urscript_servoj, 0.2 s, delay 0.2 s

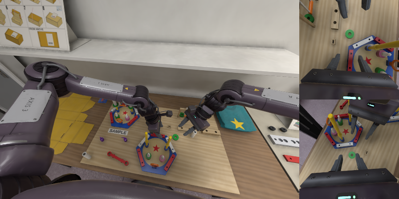R joints 107 51 -117 111 -57 30 36, 406 -125 127, -23 44 -87, 89 46 0, 40. L joints 98 30 -112 112 -49 3 81, 406 -8 74, -1 -36 -93, -100 0 1, 58. Torso joints 688. Base. Camera 135 12 619, 68 11 -73, 16 -99 0
servoj([1.8696, 0.8977, -2.0385, 1.9417, -0.9948, 0.5217, 0.6214]) # right
rq_move(162) # right
servoj([1.7021, 0.5164, -1.9590, 1.9540, -0.8627, 0.0474, 1.4207]) # left
rq_move(121) # left
set_torso([0.688])
set_base([0.000, 0.000, 0.0000])

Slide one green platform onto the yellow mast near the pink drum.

servoj([1.8937, 1.0471, -2.1170, 1.8680, -1.0471, 0.4733, 0.5265]) # right
servoj([1.5612, 0.4099, -1.9355, 1.8353, -0.6755, -0.0070, 1.3763]) # left
set_torso([0.690])
set_base([0.000, 0.000, -0.0001])
